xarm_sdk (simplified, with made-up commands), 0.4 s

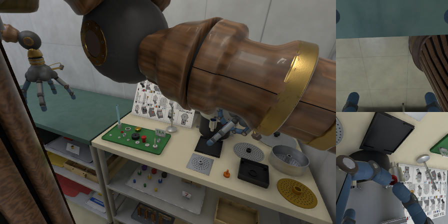R 504 -401 173, 36 43 -83, 19 84 52, 9, tips 0 -15 162, 121 0 174, 0 14 162, -121 0 174. L 354 474 189, 1 0 -100, 68 -74 0, 195, tips 0 110 179, 110 0 179, 0 -110 179, -110 0 179. Base. Camera -147 -403 548, 82 34 -46, 39 -92 2
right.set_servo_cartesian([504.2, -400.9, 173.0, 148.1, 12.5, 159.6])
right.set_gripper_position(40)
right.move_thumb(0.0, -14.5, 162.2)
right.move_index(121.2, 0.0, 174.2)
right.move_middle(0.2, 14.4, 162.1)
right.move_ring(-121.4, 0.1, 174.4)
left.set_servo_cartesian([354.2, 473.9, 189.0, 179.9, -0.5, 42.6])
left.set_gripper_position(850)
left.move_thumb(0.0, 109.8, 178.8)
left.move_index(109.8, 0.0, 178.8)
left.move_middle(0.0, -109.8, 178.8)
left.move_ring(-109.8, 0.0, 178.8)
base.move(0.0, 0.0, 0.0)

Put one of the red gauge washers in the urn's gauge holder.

right.set_servo_cartesian([576.4, -450.7, 182.7, 151.1, 23.7, 162.2])
right.set_gripper_position(0)
right.move_thumb(0.0, -11.7, 160.3)
right.move_index(121.3, 0.0, 174.2)
right.move_middle(0.3, 10.3, 159.5)
right.move_ring(-121.0, 0.1, 174.6)
left.set_servo_cartesian([354.5, 473.9, 188.8, 179.8, -0.5, 42.6])
base.move(0.0, -0.1, 0.0)
